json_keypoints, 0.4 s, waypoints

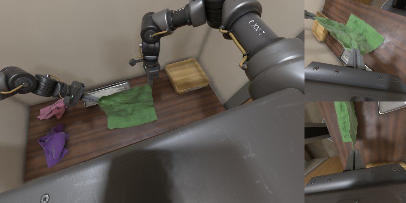R 506 -152 229, -19 10 -98, 98 -2 -20, 2. L 508 146 224, -12 -64 -76, -29 75 -59, 2. Base. Camera 110 -21 820, 43 -16 -89, -34 -94 0
{"right": {"points": [528.9, -163.9, 345.7, 495.0, -152.0, 230.7, 516.3, -152.3, 226.4]}, "left": {"points": [523.2, 222.6, 314.9, 505.2, 153.8, 217.7, 511.4, 137.4, 230.6]}, "base": [0.0, 0.0, 0.000]}

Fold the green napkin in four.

{"right": {"points": [558.4, -164.2, 311.4, 532.7, -152.4, 194.2, 555.3, -152.8, 191.4]}, "left": {"points": [553.4, 222.0, 280.4, 542.2, 153.4, 181.9, 549.3, 136.5, 195.5]}, "base": [0.1, 0.0, 0.000]}
